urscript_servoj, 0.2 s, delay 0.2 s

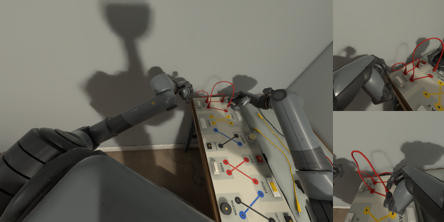R joints 38 28 -25 82 75 -66 27, 650 -60 895, -37 66 -65, 92 34 -18, 0, tips 17 34 107, 25 55 109, 6 45 64, -14 42 57. L joints 10 39 -25 124 22 -64 75, 581 125 923, 17 -53 -83, -95 -30 0, 10, tips 17 -28 107, 26 -65 109, 6 -43 75, -13 -40 66. Torso joints 641. Base. Head 28 52. Camera 132 14 1392, 53 30 -79, 47 -88 -2
servoj([0.6633, 0.4950, -0.4288, 1.4306, 1.3045, -1.1524, 0.4690]) # right
rq_move(255) # right
set_thumb([0.017, 0.034, 0.107]) # right
set_index([0.025, 0.055, 0.109]) # right
set_middle([0.006, 0.045, 0.064]) # right
set_ring([-0.014, 0.042, 0.057]) # right
servoj([0.1748, 0.6847, -0.4331, 2.1599, 0.3777, -1.1232, 1.3103]) # left
rq_move(230) # left
set_thumb([0.017, -0.028, 0.107]) # left
set_index([0.026, -0.065, 0.109]) # left
set_middle([0.006, -0.043, 0.075]) # left
set_ring([-0.013, -0.040, 0.066]) # left
set_torso([0.641])
set_base([0.000, 0.000, 0.0000])
set_head([0.4897, 0.9079])

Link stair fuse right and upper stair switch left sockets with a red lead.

servoj([0.6535, 0.4789, -0.4353, 1.3943, 1.3011, -1.1241, 0.4240]) # right
set_thumb([0.019, 0.040, 0.105]) # right
set_index([0.025, 0.048, 0.105]) # right
set_ring([-0.013, 0.042, 0.057]) # right
servoj([0.1743, 0.6853, -0.4328, 2.1609, 0.3774, -1.1239, 1.3105]) # left
set_thumb([0.017, -0.028, 0.108]) # left
set_base([0.000, 0.000, 0.0002])
